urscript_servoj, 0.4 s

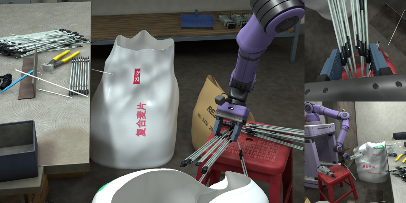R joints -8 104 -39 93 131 76 18, 723 -212 533, 37 47 -80, 78 -63 0, 52. Camera 1105 1005 1299, -10 -88 -46, -99 12 0
servoj([-0.1427, 1.8188, -0.6770, 1.6230, 2.2815, 1.3345, 0.3059])
rq_move(113)

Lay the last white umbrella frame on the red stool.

servoj([-0.0193, 1.8712, -0.6572, 1.4711, 2.0034, 1.2785, 0.0868])
rq_move(139)
